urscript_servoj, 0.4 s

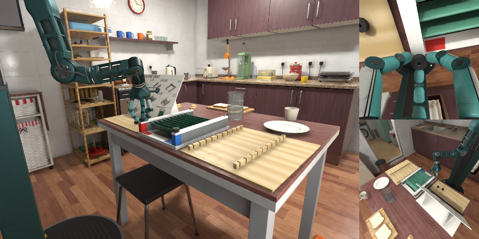R joints 32 3 96 40 -93 100, 392 -111 86, 0 -1 -100, -61 -79 0, 29, tips 0 -23 152, 20 11 152, -19 11 152. Torso joints 794. Base. Camera -54 -935 322, 61 75 -26, 77 -64 -2
servoj([0.5521, 0.0510, 1.6842, 0.6903, -1.6294, 1.7514])
rq_move(205)
set_thumb([0.000, -0.023, 0.152])
set_index([0.020, 0.011, 0.152])
set_middle([-0.019, 0.011, 0.152])
set_torso([0.794])
set_base([0.000, 0.000, 0.0000])

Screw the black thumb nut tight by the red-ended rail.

servoj([0.5526, 0.0826, 1.6478, 0.7023, -1.7284, 1.6278])
rq_move(238)
set_thumb([0.000, -0.020, 0.151])
set_index([0.015, 0.009, 0.151])
set_middle([-0.015, 0.008, 0.151])
set_base([0.000, 0.000, 0.0003])
